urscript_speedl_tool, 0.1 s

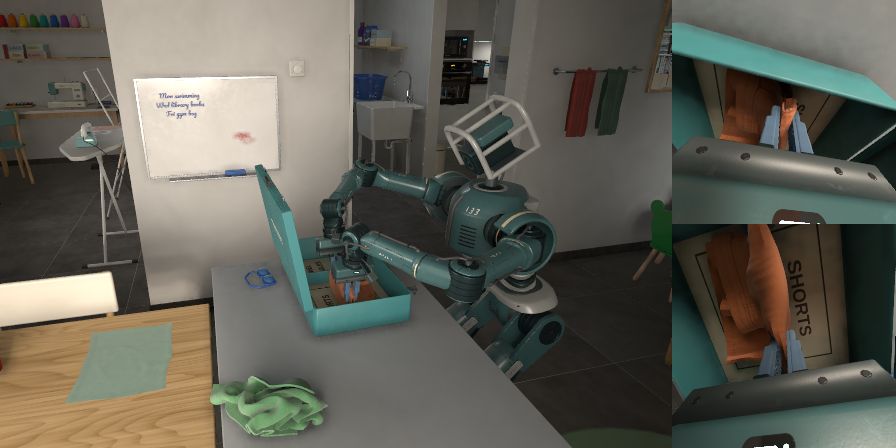R 3 687 1335, 7 98 -20, -96 1 -30, 9. L 41 687 1206, -6 97 22, -95 2 -30, 13. Base. Camera 1550, 0 36 93, 100 0 0

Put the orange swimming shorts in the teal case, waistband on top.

speedl(in_tool([-0.020, 0.063, 0.079, 0.07, -0.03, 0.01]), a=5) # right
rq_move(238) # right
speedl(in_tool([0.015, 0.064, 0.079, 0.08, -0.03, -0.02]), a=5) # left
rq_move(234) # left
set_base([0.000, 0.000, 0.00])
